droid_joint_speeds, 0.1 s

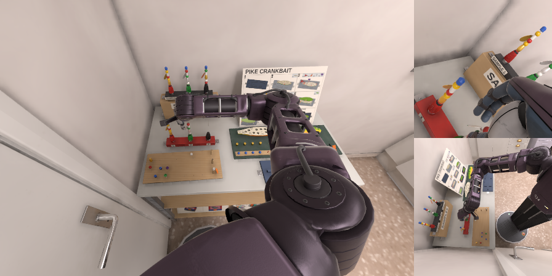R joints 61 51 -74 111 35 -78 74, 523 -192 179, 0 0 -100, 98 -22 0, 20, tips 12 23 104, 20 55 105, 5 56 106, -8 35 53, -19 34 47. Torso joints 807. Base. Head -34 54. Camera 111 -45 668, 49 -33 -81, -56 -83 0

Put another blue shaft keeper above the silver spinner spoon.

[0.74, -0.56, -1.47, 0.01, -0.14, -0.02, 1.41, 0.75, 0.000, 0.000, 0.000, 0.000, 0.000, 0.000, 0.000, 0.000, 0.000, 0.000, 0.000, 0.000, -0.002, 0.000, 0.009, 0.009, 0.000, 0.000, 0.00, 0.00, 0.00]
